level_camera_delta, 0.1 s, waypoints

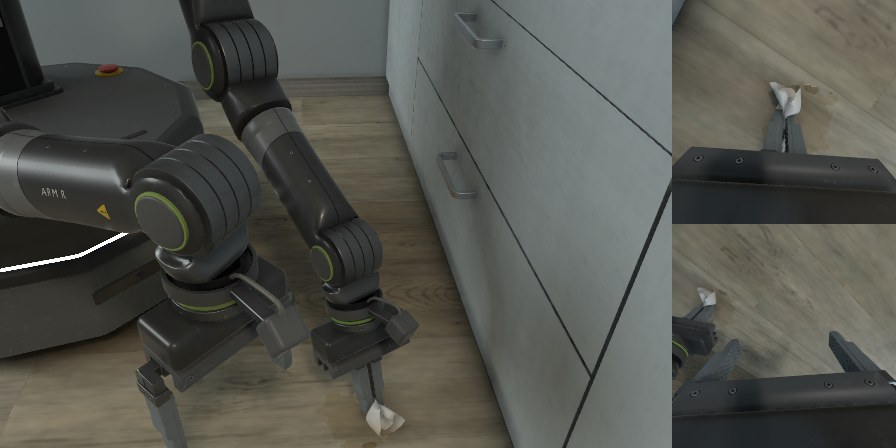R -93 407 313, 0 100 0, -66 0 -75, 110. L 44 592 442, 16 95 -27, -86 0 -52, 4. Camera 607, 0 58 82, 100 0 0

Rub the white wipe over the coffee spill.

R500500498 L480500481498500498501
